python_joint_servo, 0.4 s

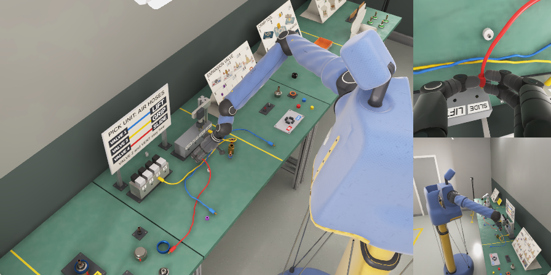R joints 66 60 -103 111 -35 -41 59, 712 -344 45, 47 2 -88, 38 90 23, 7, tips 0 -15 159, 15 13 159, -15 14 161. Torso joints 909. Camera 312 1094 1699, 17 -68 -71, -97 -24 0
arm.servo_j([1.153, 1.042, -1.798, 1.938, -0.615, -0.709, 1.022])
arm.gripper.move(0.007)
arm.move_thumb(0.000, -0.015, 0.159)
arm.move_index(0.015, 0.013, 0.159)
arm.move_middle(-0.015, 0.014, 0.161)
torso.move(0.909)

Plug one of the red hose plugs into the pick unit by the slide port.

arm.servo_j([1.158, 1.038, -1.779, 1.897, -0.639, -0.690, 1.056])
arm.gripper.move(0.000)
arm.move_thumb(0.000, -0.001, 0.150)
arm.move_index(0.015, 0.007, 0.156)
arm.move_middle(-0.015, -0.002, 0.152)
